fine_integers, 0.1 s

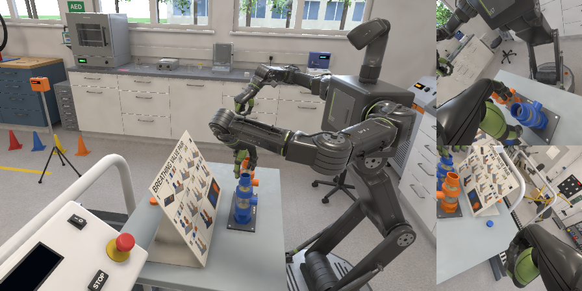R 422 -258 249, 1 -1 -100, 90 43 1, 0, tips 17 41 103, 19 52 106, 6 44 65, -10 42 58, -22 41 52. L 483 164 212, -1 1 -100, 70 71 0, 61, tips 15 -9 125, 23 -85 126, 6 -85 125, -10 -40 66, -21 -39 59. Base. Camera 648 983 692, -8 -90 -43, -100 8 3
42228,-25794,24912,16752,26417,12,0,1744,4093,10301,1943,5166,10551,644,4426,6509,-1012,4196,5797,-2183,4073,5225,48318,16419,21176,-11860,-28996,-105,6136,1502,-861,12458,2345,-8473,12567,594,-8521,12522,-991,-4016,6593,-2134,-3883,5943,0,0,0

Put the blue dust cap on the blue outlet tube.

42212,-25798,24897,16754,26418,11,47,2183,6140,8803,2503,3344,8981,647,4432,6393,-1010,4260,5678,-2141,4074,5252,48222,16404,21186,-11858,-28987,-115,6087,1553,-905,12459,2340,-8532,12562,581,-8600,12522,-996,-4014,6601,-2110,-3886,5952,11,-3,-2
